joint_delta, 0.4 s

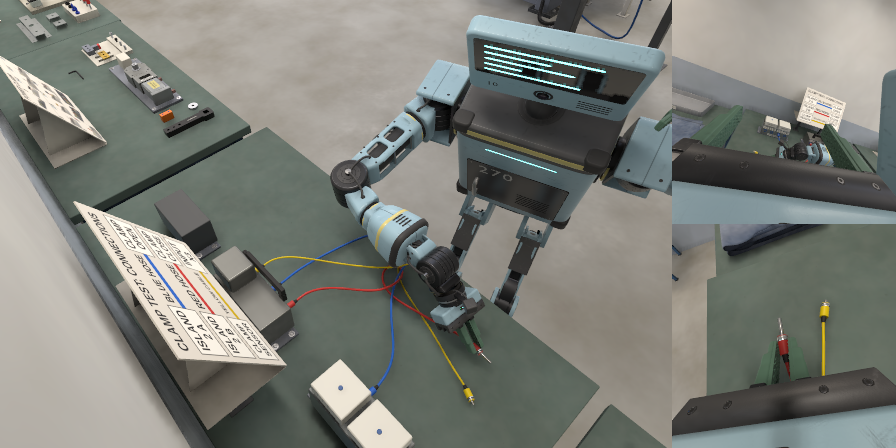R joints 103 21 -88 95 73 -45 7, 540 75 52, 25 64 -73, 93 -36 0, 13. L joints 73 99 33 142 -77 63 61, 284 263 523, 92 -37 -7, -36 -92 17, 110. Torso joints 415. Base. Camera 1072 82 1025, -53 -37 -76, -53 85 -4

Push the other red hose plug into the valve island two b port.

R529527526569302372858487 L500498499502499501501500 T501 B500500500
